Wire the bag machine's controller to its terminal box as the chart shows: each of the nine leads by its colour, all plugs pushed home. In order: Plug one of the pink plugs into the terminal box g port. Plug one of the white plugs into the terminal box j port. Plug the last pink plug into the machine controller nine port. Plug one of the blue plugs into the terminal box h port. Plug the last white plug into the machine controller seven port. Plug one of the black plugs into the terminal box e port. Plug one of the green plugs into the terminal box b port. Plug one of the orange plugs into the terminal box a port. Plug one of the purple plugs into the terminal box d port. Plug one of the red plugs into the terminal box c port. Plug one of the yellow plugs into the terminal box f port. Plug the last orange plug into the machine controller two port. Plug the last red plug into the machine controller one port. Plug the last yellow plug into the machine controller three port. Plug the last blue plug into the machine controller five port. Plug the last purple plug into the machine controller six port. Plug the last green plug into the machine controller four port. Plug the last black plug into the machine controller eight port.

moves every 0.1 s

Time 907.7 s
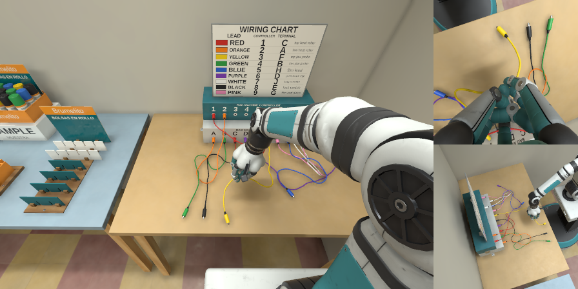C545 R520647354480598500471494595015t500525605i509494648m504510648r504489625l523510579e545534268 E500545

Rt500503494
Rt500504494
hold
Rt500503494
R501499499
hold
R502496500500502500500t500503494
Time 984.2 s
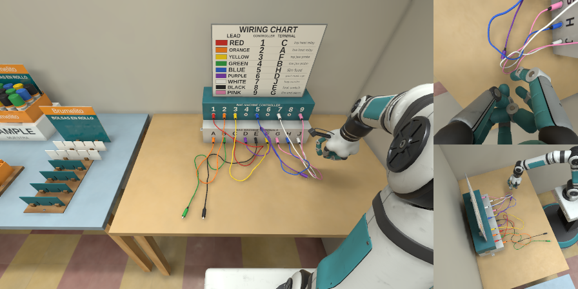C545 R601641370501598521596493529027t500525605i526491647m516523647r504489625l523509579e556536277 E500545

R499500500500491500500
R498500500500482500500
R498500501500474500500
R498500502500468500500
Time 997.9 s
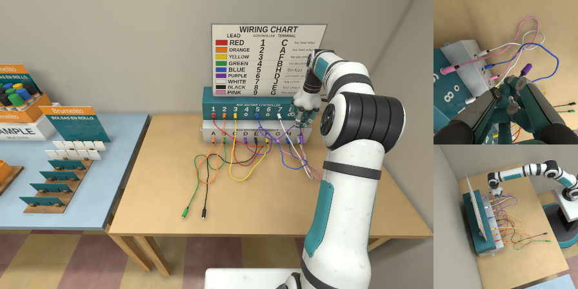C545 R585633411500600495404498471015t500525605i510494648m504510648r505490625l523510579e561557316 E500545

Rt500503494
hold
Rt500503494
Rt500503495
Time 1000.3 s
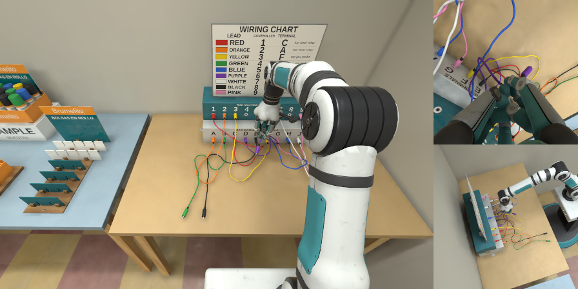C545 R546640400496600491401497512015t500525605i510494648m504510648r505489625l524509579e547548308 E500545

R486520487497502502500t500503495
R489522487497501502500
R489523487497500502500
R490523488497500501500t500503494
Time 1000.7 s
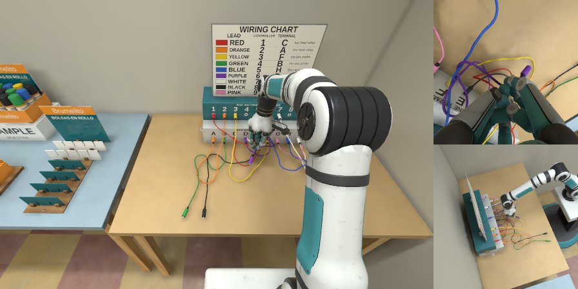C545 R540650394493599487401495514015t500525605i510494648m504510648r505490625l523510579e546549308 E500545

R492521489498500501500t500503494
R493517490499500501500
R496510493499500501500t500503494
R499503497t500503495
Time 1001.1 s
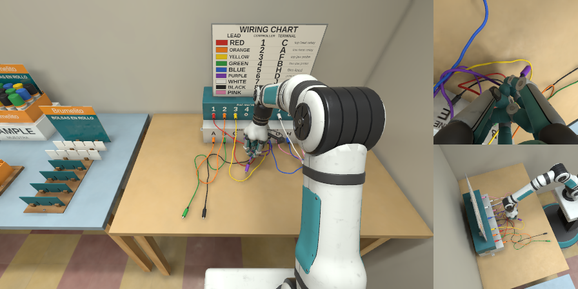C545 R538657391492599485401495514015t500524606i510494648m504510648r505489625l524509579e545550309 E500545

hold
hold
Rt500503494
Rt500503494
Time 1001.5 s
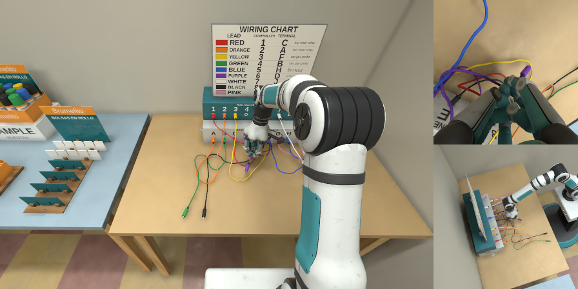C545 R538657391492599485401494514015t500525605i510494648m504510648r505490625l523510579e545550309 E500545

hold
Rt500503494
Rt500503495
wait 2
R496501496500501500500t500503494
R491502491t500503494
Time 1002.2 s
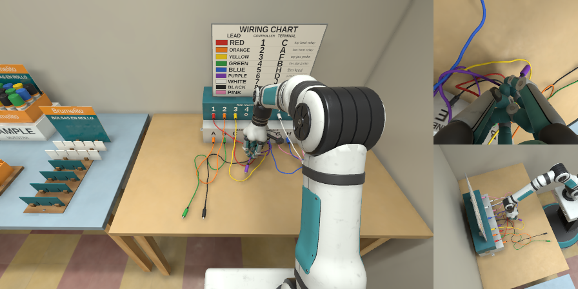C545 R537657391492599485401494515015t500525605i510494648m504510648r505490625l523510579e544549309 E500545

R488502489500501500500
R488502488500502500500t500503494
R488503488500502500500t500503495
R487503488500502501500
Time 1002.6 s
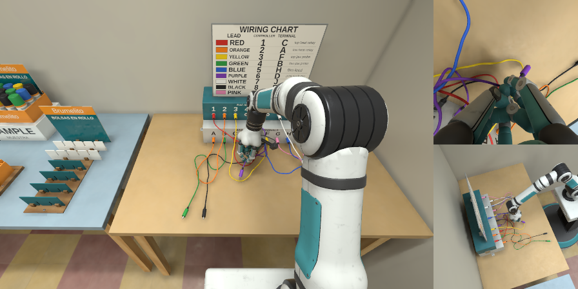C545 R530659385492599485402495517015t500525605i510494648m504510648r505489625l523509579e542548306 E500545

R488505490500502501500
R491509492t500503494
R495513496500501500500t500503494
R500515501
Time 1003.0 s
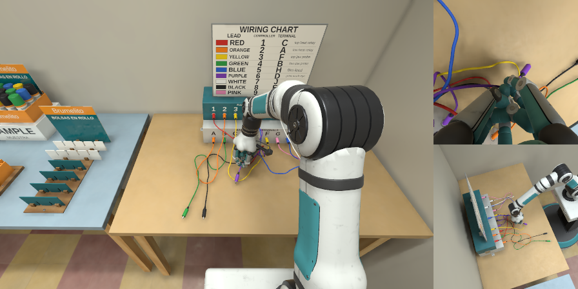C545 R527664383491599485402494519015t500525605i510494648m504510648r505490625l523510579e541548306 E500545

R503515504t500503494
R504515506t500503495
R504515506
R505515506
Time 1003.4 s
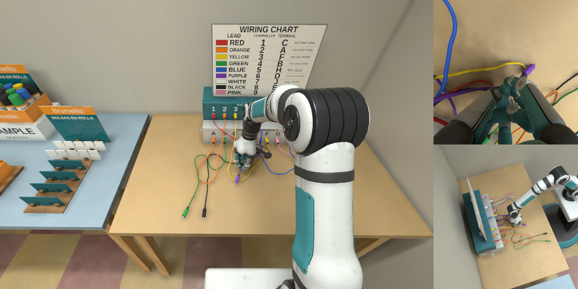C545 R528671386491598485402494519015t500525605i510494648m504510648r505490625l523510579e541551311 E500545

R505514506t500503494
R504512505t500503493
R502507503t500503494
hold
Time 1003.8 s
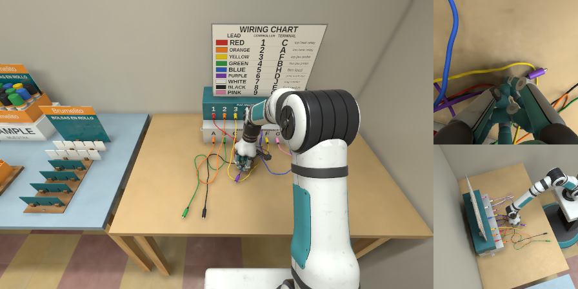C545 R529676388491598485402494519015t500524605i510494648m504510648r505489625l524509579e541554315 E500545

Rt500503495
hold
Rt500504494
Rt500503494
Rt500503494
hold
Rt500503494
Rt500503495
hold
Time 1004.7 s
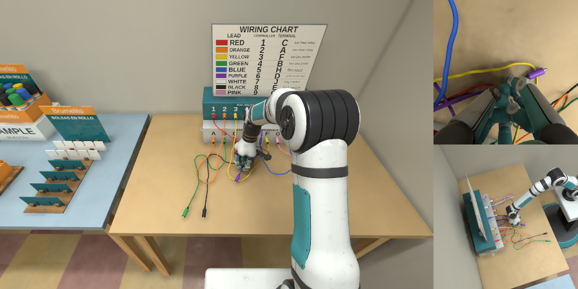C545 R529675388491599485402494519015t500525605i510494648m504510648r505489625l523509579e541554315 E500545

R500500497
R499500494t500503494
R498499493t500503493
R497499494t500503494
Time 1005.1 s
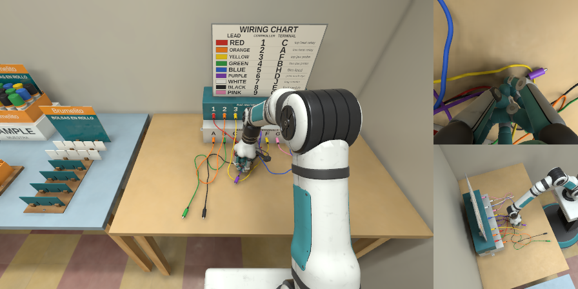C545 R528675386491599485402494519015t500525605i510494648m504510648r505490625l524510579e541553314 E500545

R498499496
Rt500503495
hold
Rt500504494
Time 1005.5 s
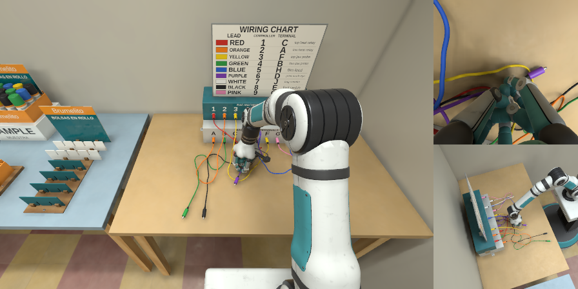C545 R528675386491599485402494519015t500525605i510494648m504509648r505490625l523510579e541553313 E500545

Rt500503494
hold
hold
Ri507500501m506504501
Rt500503495
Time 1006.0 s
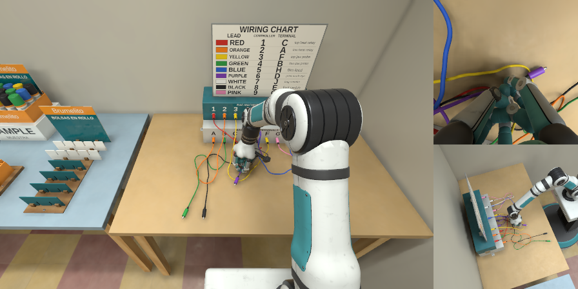C545 R528675386491599485402494519015t500524606i510494648m504510648r505489625l524509579e541553313 E500545

Ri507500501
Ri507500500m505505500
Rt500503493i507499500m504505500
Ri507498500m504505500
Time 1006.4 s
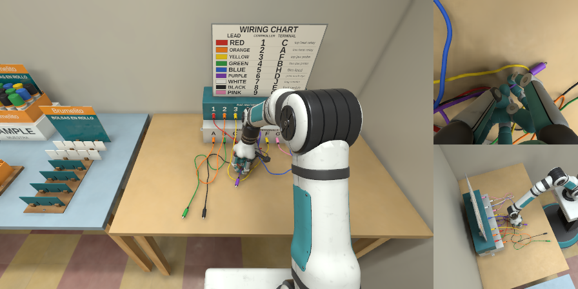C545 R528676386491599485402494519021t500525605i519494648m511515648r505490625l523510579e541553313 E500545

Rt500503494i506498500m504505500
Ri503499499m503504499
Ri501500498m502502498
Rt500503494
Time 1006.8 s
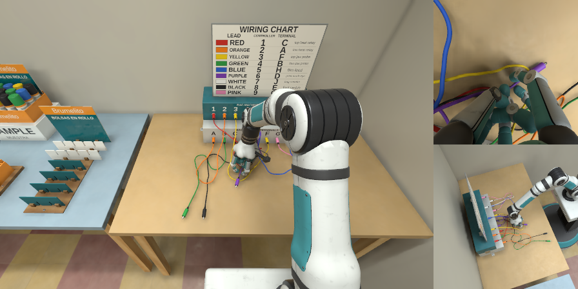C545 R528676386491599485402494519024t500524605i523492647m514520647r505489625l524509579e541553313 E500545

Rt500504494
Rt500504494
R501498499
R501493499
R500489499
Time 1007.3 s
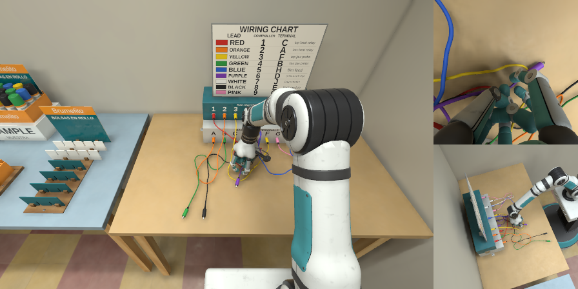C545 R528674386491599485402494519025t500525607i523493646m515520646r505489625l523509579e541552313 E500545

R496488501
R492491502t500503494
R490494502t500503494
R491496502
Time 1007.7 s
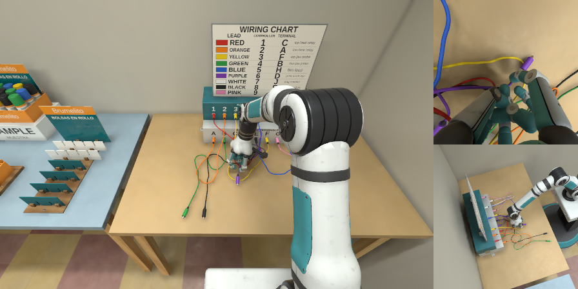C545 R524671387491599485402494519025t500525606i523493646m515520646r505489625l523509579e540552312 E500545

R495498501t500503494
hold
hold
hold
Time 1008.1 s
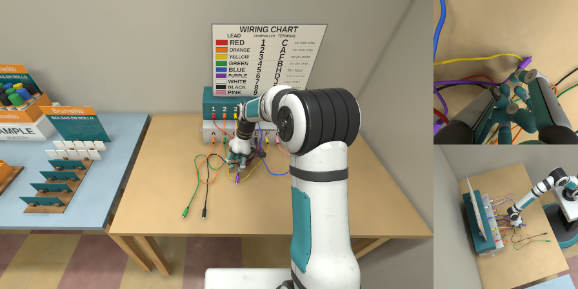C545 R523670387491599485402494519025t500524607i523493646m515520646r505489625l524509579e539552312 E500545

Rr507494488
hold
hold
Ri498500500m498498500
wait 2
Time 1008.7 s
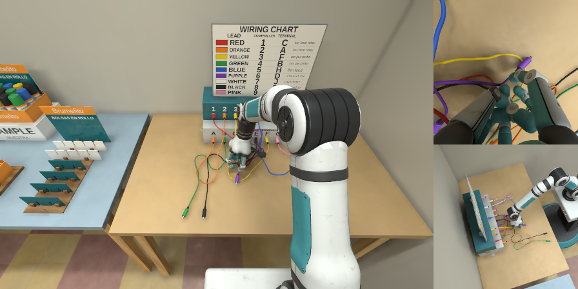C545 R523670387491599485402494519024t500525606i522493647m513519646r505489625l523509579e539552312 E500545

hold
hold
hold
hold
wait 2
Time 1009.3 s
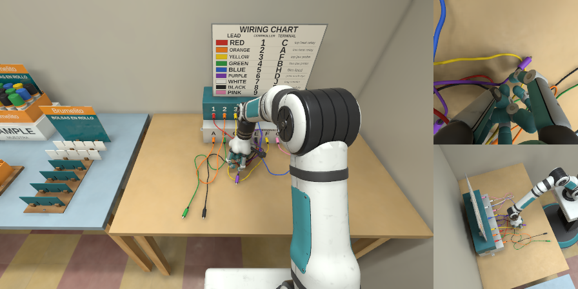C545 R523670387491599485402494519023t500525605i522493647m513518646r505489625l523509579e539552312 E500545

R500500496499496500500
R500501493498491501500
R501502491498488501500
R501502490498489501500
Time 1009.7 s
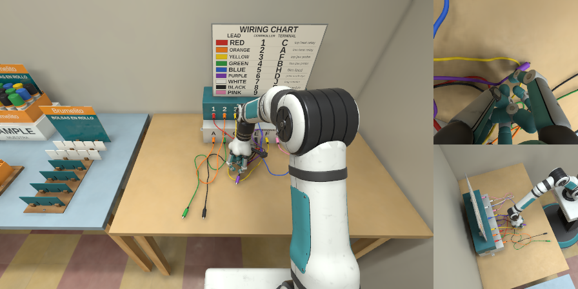C545 R523671384493598481400494506023t500525606i521493646m513518646r505489625l523509579e539552312 E500545

R501505492498491501500
R501509494498493501500
R501511496
R501510498500499500500
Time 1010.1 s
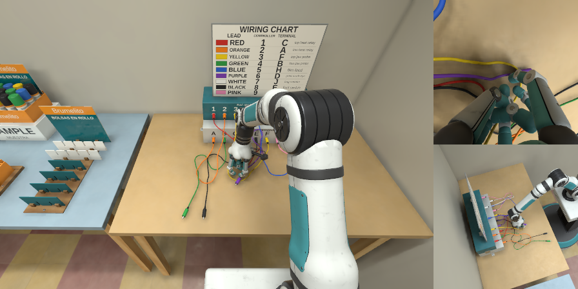C545 R523676382493597479400493498023t500525605i521493646m513518646r505489625l523509579e538554314 E500545

R501506499i500501500
Ri501501501
Ri502501502
Ri503501502
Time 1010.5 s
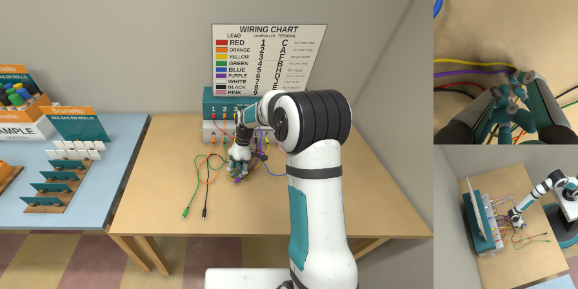C545 R523677382493597479400493498023t500525606i521494647m513518646r505489625l523509579e538554315 E500545

Ri504500502
hold
Ri503499500
Ri502498499
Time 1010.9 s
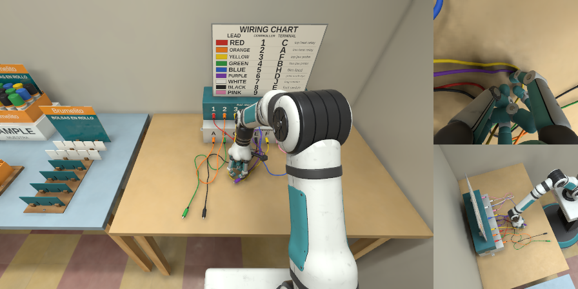C545 R523677382493597479400493498023t500525606i522494647m513518646r505489625l523509579e538554315 E500545

Ri501497499
Ri500497499
Ri499498499
Ri498500500
